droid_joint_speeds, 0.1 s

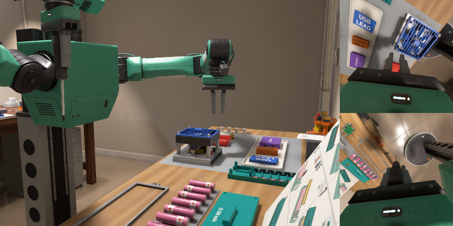R joints 155 72 -116 131 -52 105 -12, 333 -328 327, -1 0 -100, -95 32 1, 29. L joints 92 33 -83 98 93 -98 -7, 588 122 163, 0 0 -100, -96 -29 0, 18. Torso joints 584. Base. Camera 877 -852 309, -43 89 -15, 90 44 -1

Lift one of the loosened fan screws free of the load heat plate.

[0.02, -0.04, 0.06, -0.05, 0.08, 0.05, 0.02, 1.00, 0.07, 0.00, -0.02, -0.02, 0.06, -0.01, -0.01, 0.83, -0.098, 0.000, 0.000, 0.00]
